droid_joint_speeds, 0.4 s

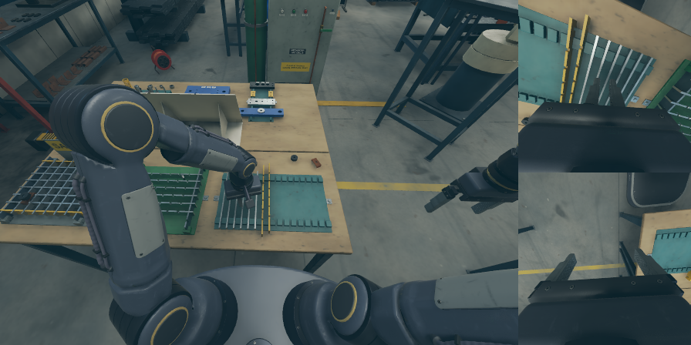R joints 21 -1 -19 98 -17 71 -36, 294 -489 259, 0 0 -100, 0 100 0, 110. L joints -28 38 -6 114 -24 39 58, 387 62 87, 0 0 -100, -24 97 0, 17. Torso joints 521. Base. Camera 46 1 723, 60 2 -80, 3 -100 0

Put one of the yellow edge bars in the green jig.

[0.00, 0.00, 0.00, 0.00, 0.00, 0.00, 0.00, 0.00, -0.20, 0.31, 0.20, -0.33, -0.03, 0.14, -0.17, 0.85, 0.000, 0.000, 0.000, 0.000]
